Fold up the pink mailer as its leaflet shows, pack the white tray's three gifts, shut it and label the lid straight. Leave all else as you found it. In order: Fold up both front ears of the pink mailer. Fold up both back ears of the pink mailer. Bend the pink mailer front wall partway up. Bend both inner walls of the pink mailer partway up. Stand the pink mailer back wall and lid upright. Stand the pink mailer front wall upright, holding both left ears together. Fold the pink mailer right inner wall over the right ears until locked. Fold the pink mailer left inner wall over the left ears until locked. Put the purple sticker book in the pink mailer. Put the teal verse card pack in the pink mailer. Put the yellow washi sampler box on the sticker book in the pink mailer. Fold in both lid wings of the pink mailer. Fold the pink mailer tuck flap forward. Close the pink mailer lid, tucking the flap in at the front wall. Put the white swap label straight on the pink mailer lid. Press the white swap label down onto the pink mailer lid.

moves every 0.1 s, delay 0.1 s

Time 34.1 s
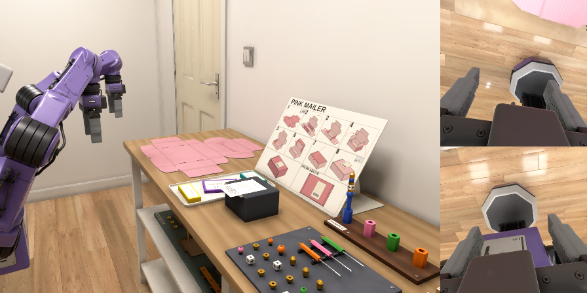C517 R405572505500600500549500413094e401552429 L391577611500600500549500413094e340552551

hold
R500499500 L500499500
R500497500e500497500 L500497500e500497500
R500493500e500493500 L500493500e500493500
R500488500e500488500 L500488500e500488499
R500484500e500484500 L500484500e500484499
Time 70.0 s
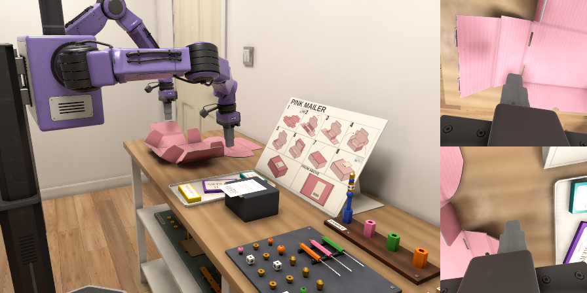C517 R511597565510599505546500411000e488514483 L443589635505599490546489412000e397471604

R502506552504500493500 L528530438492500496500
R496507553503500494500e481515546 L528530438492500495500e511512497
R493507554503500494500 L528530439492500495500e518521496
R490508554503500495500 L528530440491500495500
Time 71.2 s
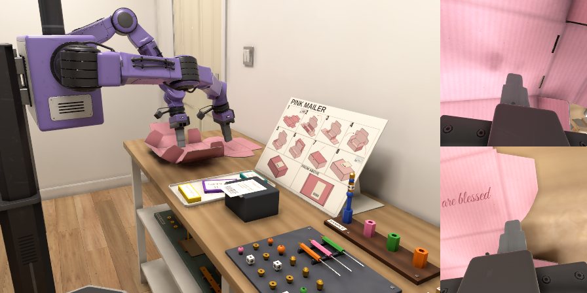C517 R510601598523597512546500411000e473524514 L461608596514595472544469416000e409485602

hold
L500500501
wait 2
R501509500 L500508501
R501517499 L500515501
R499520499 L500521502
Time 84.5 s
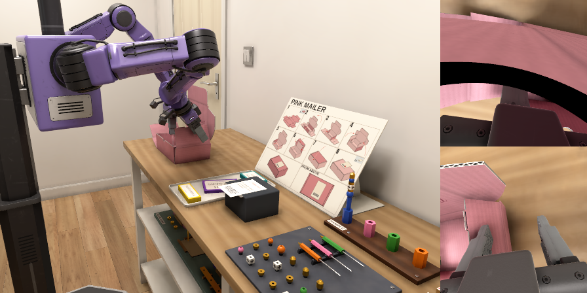C517 R481590573540582542544523413066e488509480 L447603630500600500546500411000e409481597

R486522529515499508500
R487522528508499505500
R487518527501499500500
R488514524495500498500
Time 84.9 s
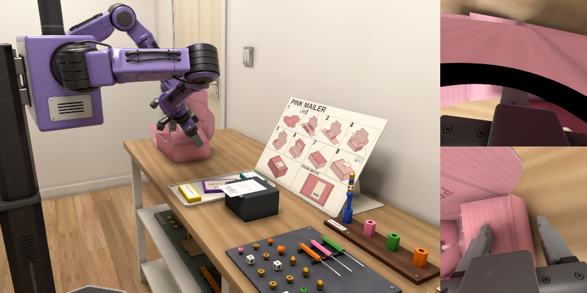C517 R478596581534578552543536417066e488515483 L447603629500600500546500411000e409481597

R490513519493500496500
R495515512491500496500
R499518504490500495500
R503519498487500493500e491506522
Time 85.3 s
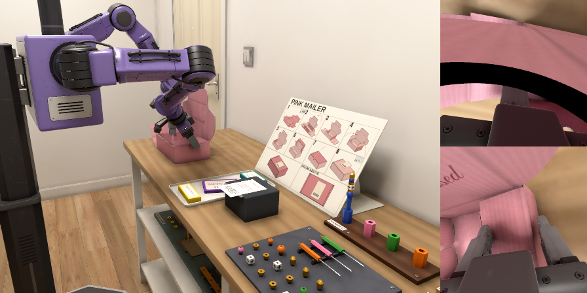C517 R474601587538581544544526414066e484517495 L447603630500600500546500411000e409481597

R504519494484500492500
R506518491483500491500
R506518490483500492500
R507517489486500493500
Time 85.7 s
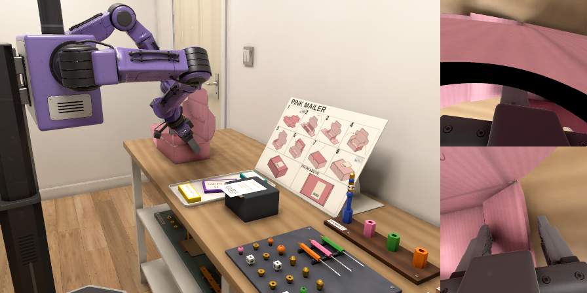C517 R476607584546584530546506411066e481518503 L447603630500600500546500411000e409481597

R507516490488500494500
R505514493491500496500
R503511497493500497500
R501508500
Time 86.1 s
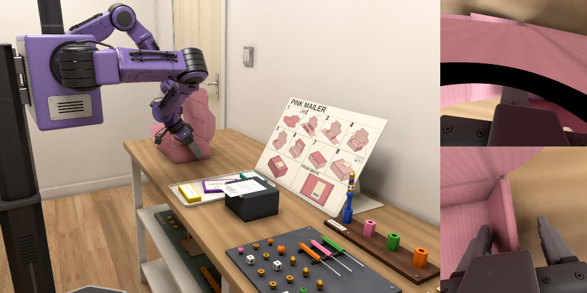C517 R477611582551584520546493411066e478520507 L447603630500600500546500411000e409481597

hold
hold
hold
R501501501499500500460
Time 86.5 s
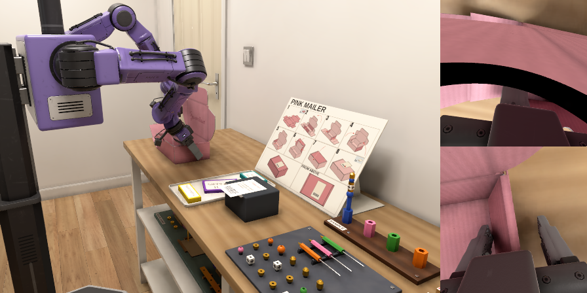C517 R477612582552584519546492411066e478520508 L447603630500600500546500411000e409481597

R501501501499500500460
R501500500500500500460
R502501499500500500490
R501504501497500499492
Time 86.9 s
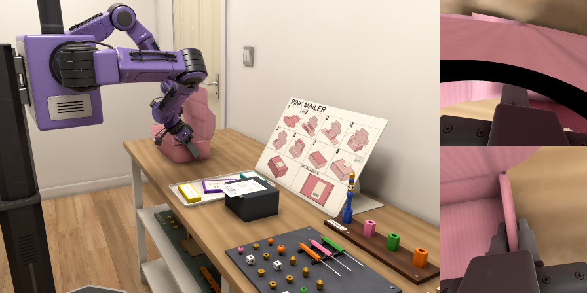C517 R477612581551584520546494411022e478520507 L448603629500600500546500411000e409481597

R501501502498500499478
hold
hold
hold
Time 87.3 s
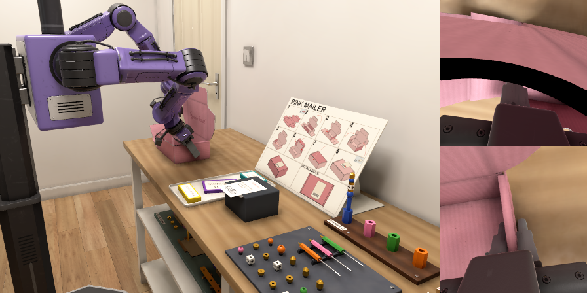C517 R477612582550584521546495411013e479520507 L448603630500600500546500411000e409481597

hold
hold
R501505500494500497508
R501508500493500496500
R501509501494500497508
